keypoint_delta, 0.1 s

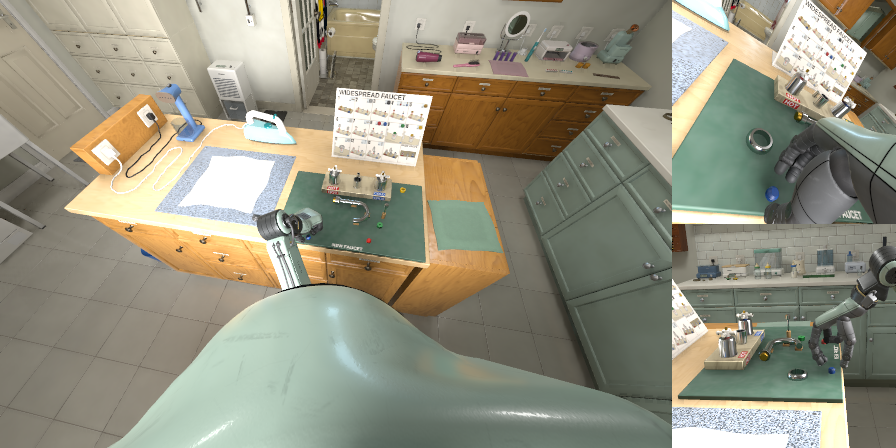R -107 714 434, 0 100 0, 55 0 84, 38, tips 19 27 149, 31 84 150, 8 85 150, -13 48 79. Camera 762, 0 83 56, 100 0 0

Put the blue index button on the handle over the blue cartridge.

R500501500503500505496500495t500505500i500496500m500496500r500500499
